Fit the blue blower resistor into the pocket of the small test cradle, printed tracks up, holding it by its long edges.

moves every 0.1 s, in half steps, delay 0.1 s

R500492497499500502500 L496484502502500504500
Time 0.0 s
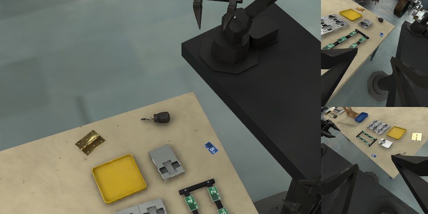C552 R531753511481563424404503526066 L574785397440551562571496570066

R498490496498496506500
R497488490499488512500
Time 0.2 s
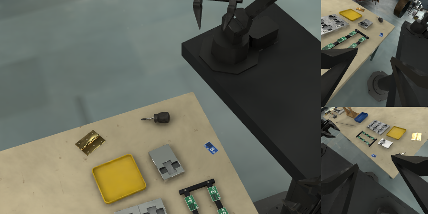C552 R531753511481563424403502526066 L574785397440551562571496571066

R496486485502478518500
R495488479503470524500
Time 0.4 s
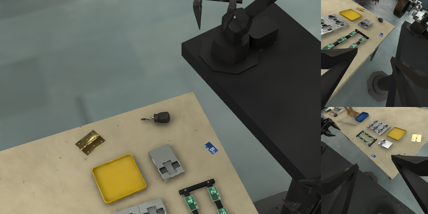C552 R531754511482563424402498521066 L574785397440550563571496571066

R496486475502464528500
R496488475501462533500
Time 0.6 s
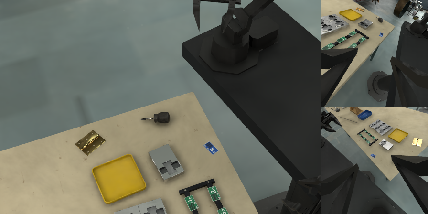C552 R530754509485563424401491512066 L574785397440550563571496571066

R496488475501462533500
R495490477501462533500
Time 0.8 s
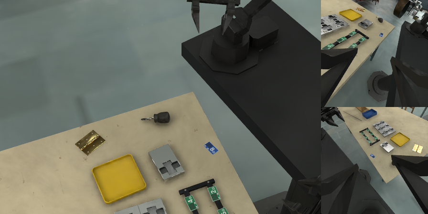C552 R530754507488563423402482501066 L574785397440550563571496571066

R496492475501462533500
R496494475500462534500
